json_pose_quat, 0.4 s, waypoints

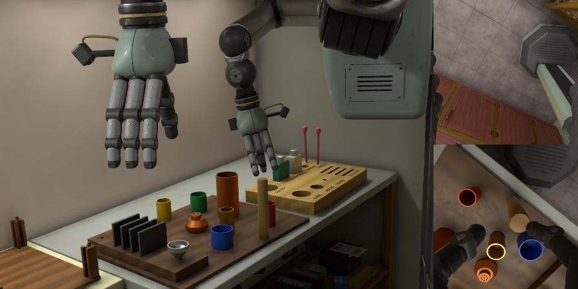R 312 -231 209, -19 -2 -98, -27 96 3, 40, tips 0 -30 145, 23 103 129, 0 28 146, -23 99 133. L 334 449 433, 0 0 -100, 0 -100 0, 126, tips 0 76 145, 23 -74 147, 0 -74 147, -23 -74 147. Base. Camera 70 1122 599, 25 -94 -24, -97 -24 -5
{"right": {"position": [0.312, -0.231, 0.209], "rotation": [0.096, 0.136, -0.986, -0.002], "gripper": 0.040, "thumb": [0.000, -0.030, 0.145], "index": [0.023, 0.103, 0.129], "middle": [0.000, 0.028, 0.146], "ring": [-0.023, 0.099, 0.133]}, "left": {"position": [0.334, 0.449, 0.433], "rotation": [0.000, -1.000, 0.000, 0.001], "gripper": 0.126, "thumb": [0.000, 0.076, 0.145], "index": [0.023, -0.074, 0.147], "middle": [0.000, -0.074, 0.147], "ring": [-0.023, -0.074, 0.147]}, "base": [0.000, 0.000, 0.000]}

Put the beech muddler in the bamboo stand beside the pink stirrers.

{"right": {"position": [0.309, -0.212, 0.201], "rotation": [0.099, 0.136, -0.986, -0.004], "thumb": [0.000, -0.029, 0.145], "middle": [0.000, 0.027, 0.146], "ring": [-0.023, 0.103, 0.129]}, "left": {"position": [0.334, 0.450, 0.432], "rotation": [-0.001, -1.000, 0.000, 0.001]}}
